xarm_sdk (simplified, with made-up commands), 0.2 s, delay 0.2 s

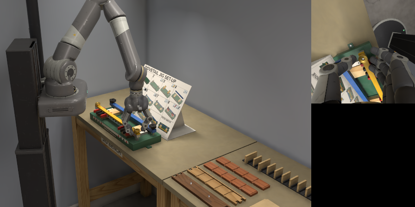R 399 -15 107, 0 0 -100, -100 -7 0, 39, tips 0 -32 176, 30 29 178, 0 30 178, -30 29 178. Base. Camera 299 -1865 1053, 9 91 -40, 99 -10 0
arm.set_servo_cartesian([398.6, -14.8, 106.7, 180.0, 0.0, -86.1])
arm.set_gripper_position(215)
arm.move_thumb(0.0, -31.8, 175.9)
arm.move_index(30.3, 29.0, 178.1)
arm.move_middle(0.0, 30.1, 178.1)
arm.move_ring(-30.3, 29.2, 177.9)
base.move(0.0, 0.0, 0.0)

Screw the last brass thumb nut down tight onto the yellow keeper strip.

arm.set_servo_cartesian([398.9, -15.4, 111.9, 180.0, 0.0, -41.0])
arm.set_gripper_position(220)
arm.move_thumb(0.0, -32.4, 176.2)
arm.move_index(30.3, 29.1, 178.2)
arm.move_middle(0.0, 30.9, 178.2)
arm.move_ring(-30.3, 29.6, 178.1)
base.move(0.1, 0.0, 0.0)
